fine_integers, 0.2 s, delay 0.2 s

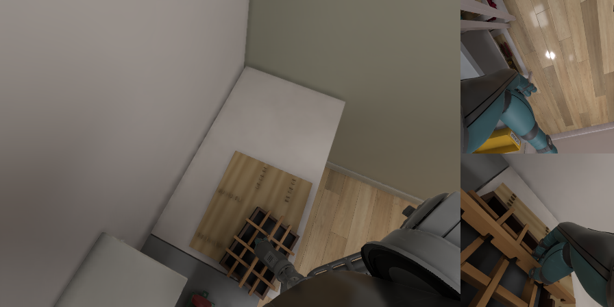R 100 -118 99, 14 -28 -95, 95 32 5, 7, tips 15 36 125, 24 57 126, 6 58 125, -10 41 57. L -337 128 158, -62 72 -32, -32 13 94, 96, tips 15 12 123, 21 -106 124, 4 -106 125, -13 -107 122. Base. Head -35 69. Camera 206 -32 969, 30 -21 -93, -57 -82 0
9989,-11764,9947,16756,23038,-2107,650,1495,3582,12462,2393,5696,12598,645,5769,12547,-988,4148,5739,-33745,12833,15776,9749,-21046,-16099,9600,1506,1198,12309,2111,-10570,12422,397,-10624,12529,-1255,-10688,12155,0,0,0,-6070,11970

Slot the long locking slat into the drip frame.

10010,-11706,9037,16800,23077,-2061,0,1633,4354,12213,2320,5233,12472,617,5499,12429,-987,4100,5808,-33734,12855,15777,9750,-21045,-16102,9600,1504,1197,12309,2112,-10564,12424,398,-10618,12530,-1256,-10688,12155,-5,6,1,-6048,11966
